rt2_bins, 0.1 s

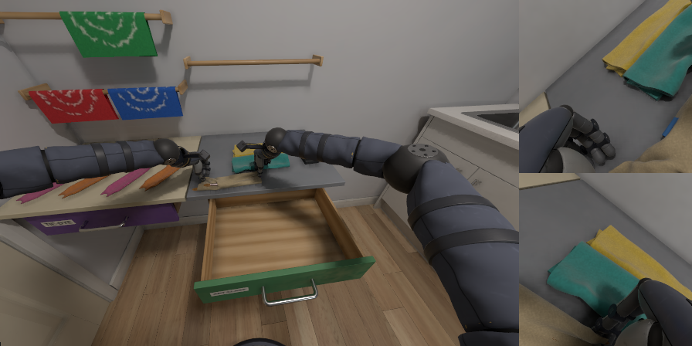R 683 4 821, -2 9 -100, 97 23 0, 0, tips 14 34 125, 24 51 126, 6 49 126, -10 41 60, -21 40 55. L 664 216 819, 9 -8 -99, -99 13 -10, 19, tips 15 -30 124, 21 -64 125, 4 -64 125, -13 -64 122, -27 -66 109. Base. Head 0 39. Camera 136 0 1257, 78 0 -63, 0 -100 0

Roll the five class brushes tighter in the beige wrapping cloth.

0 128 128 128 128 128 128 255 128 128 128 128 128 128 128 128 128 128 128 128 128 128 128 128 128 128 128 128 128 204 128 128 128 128 128 128 128 128 128 128 128 128 128 128 128 128 128 128 128 128
